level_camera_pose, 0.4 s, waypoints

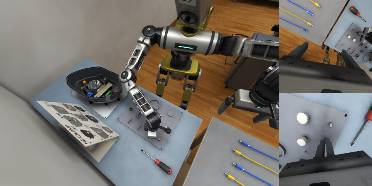R 26 800 247, -1 100 0, -13 0 -99, 8. L 339 470 206, 0 100 0, -95 0 32, 110. Base. Camera 836, -5 82 57, 100 7 0
R507700312499600500487500401008 L585618301500600500405500532110 B500500500

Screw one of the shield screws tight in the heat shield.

R499681316499600500482500402000
